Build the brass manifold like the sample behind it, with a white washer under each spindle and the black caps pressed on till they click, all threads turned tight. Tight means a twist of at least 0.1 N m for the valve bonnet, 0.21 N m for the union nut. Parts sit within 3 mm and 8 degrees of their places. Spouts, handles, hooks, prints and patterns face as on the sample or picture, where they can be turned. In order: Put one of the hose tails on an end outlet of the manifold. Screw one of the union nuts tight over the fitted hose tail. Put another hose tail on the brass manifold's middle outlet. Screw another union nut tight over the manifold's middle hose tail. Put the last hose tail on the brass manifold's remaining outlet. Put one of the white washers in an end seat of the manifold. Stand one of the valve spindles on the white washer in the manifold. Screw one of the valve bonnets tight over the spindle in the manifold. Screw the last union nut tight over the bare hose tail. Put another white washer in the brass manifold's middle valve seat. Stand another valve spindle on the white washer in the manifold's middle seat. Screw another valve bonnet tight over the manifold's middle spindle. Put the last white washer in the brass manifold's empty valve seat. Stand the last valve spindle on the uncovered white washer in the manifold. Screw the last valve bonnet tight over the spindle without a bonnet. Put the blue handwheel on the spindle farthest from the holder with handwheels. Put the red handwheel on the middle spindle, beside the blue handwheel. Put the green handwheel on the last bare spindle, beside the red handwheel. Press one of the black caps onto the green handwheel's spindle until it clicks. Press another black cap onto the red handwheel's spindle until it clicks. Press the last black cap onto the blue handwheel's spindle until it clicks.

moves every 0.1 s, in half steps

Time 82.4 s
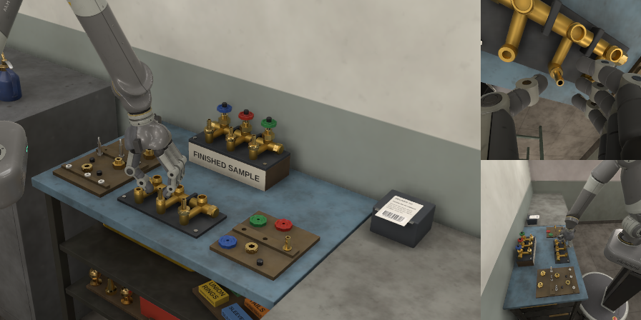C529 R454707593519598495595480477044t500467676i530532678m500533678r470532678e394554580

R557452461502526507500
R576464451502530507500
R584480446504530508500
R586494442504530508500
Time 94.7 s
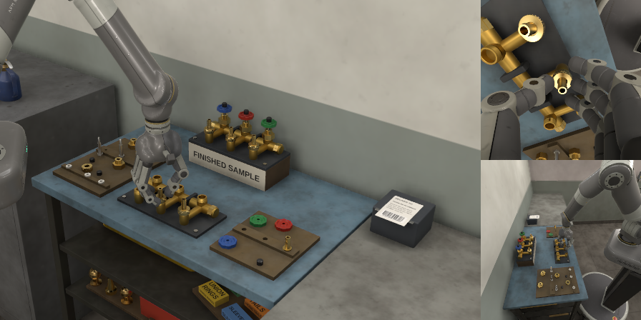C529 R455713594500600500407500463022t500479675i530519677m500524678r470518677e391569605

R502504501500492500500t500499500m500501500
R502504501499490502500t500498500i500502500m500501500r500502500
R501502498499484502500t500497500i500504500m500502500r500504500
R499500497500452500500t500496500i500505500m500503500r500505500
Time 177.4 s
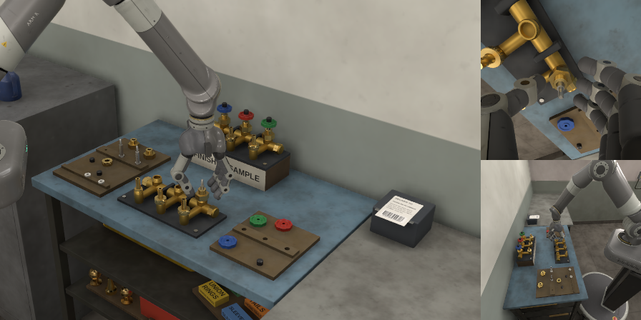C529 R481711596500600500591500541042t500467675i530531678m500532678r470531678e415568585

R498502499500396500500
R501502498500396500500
R500502500500396500500
R500502500500396500500
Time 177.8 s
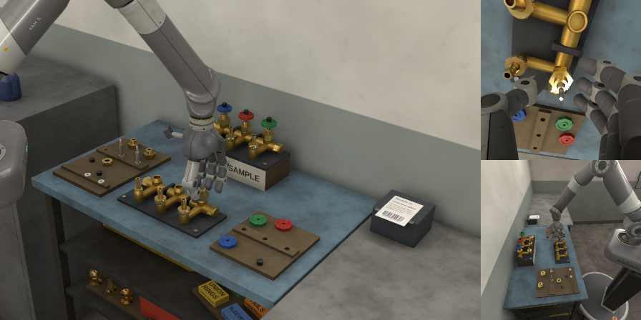C529 R481711596500600500542500591042t500467675i530531678m500532678r470531678e420567576

R501502498500396500500
R500502500500396500500
R500504500500396500500e515504471
R500504500500398500500
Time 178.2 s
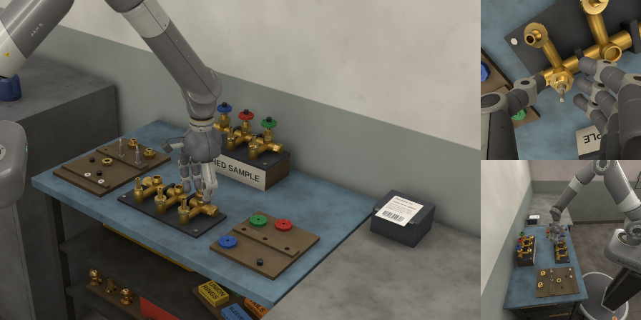C529 R481712596500600500463500593042t500467675i530531678m500532678r470531678e423567568

R500506500500396500500
R501508498500402500500
R500506500500442500500
R499502502500482500500
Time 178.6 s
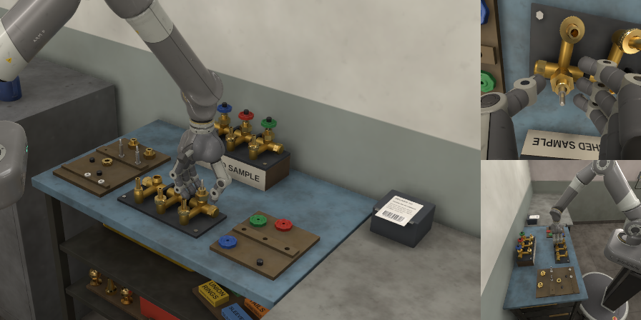C529 R481713595500600500414500550042t500467675i530531678m500532678r470531678e427569562

hold
hold
R501500498
hold
R498500499
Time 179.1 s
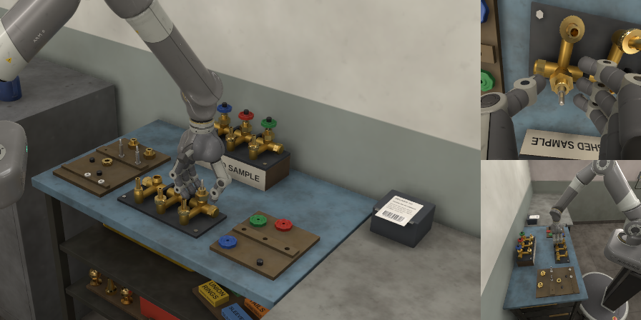C529 R481714596500600500413500550042t500467675i530531678m500532678r470531678e427569562

hold
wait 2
R500500500500502500500t500508500i500492500m500492500r500492500
R500500500500504500500t500511500i500489500m500488500r500488500
R500500500500506500500t500511500i500489500m500488500r500489500
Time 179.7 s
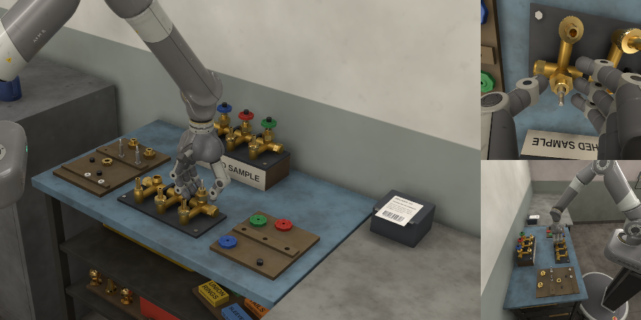C529 R481714596500600500414500551031t500472676i530526678m500526678r470525678e427569562

R500500500500506500500t500501500i500501500m500500499r500500499
R500500500500510500500t500505498i500501499m500498498r500501499
R500500500500520500500t500510495i500499498m500494497r500498498
R498500499500552500500t500512495i500495498m500492498r500495498
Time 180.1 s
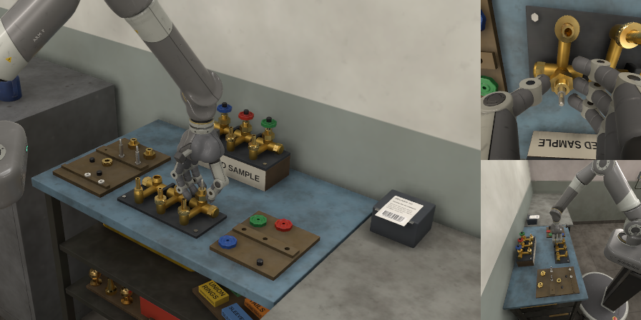C529 R481714596500600500419500559029t500475675i530523677m500526678r470522677e426568563

R497500497500588500500t500513496i500494499m500490498r500494499
R496498499500604500500
R496498499500606500500m500488498r500497500
R496500499500606500500t500512496i500498500m500487497r500498500e482500542
